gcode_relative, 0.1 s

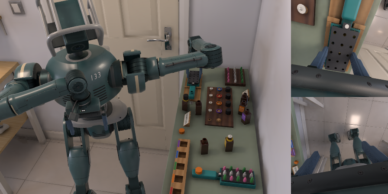R 288 20 243, 0 0 -100, 0 -100 0, 110. L -242 548 45, -1 1 -100, -32 -95 0, 57. Base. Camera 1060 186 952, -79 5 -61, 12 99 -7

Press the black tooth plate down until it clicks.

T2 G91 G1 X-0.1 Y-0.2 Z-1.4 A0.3 B0.1 C0.0 S48.1
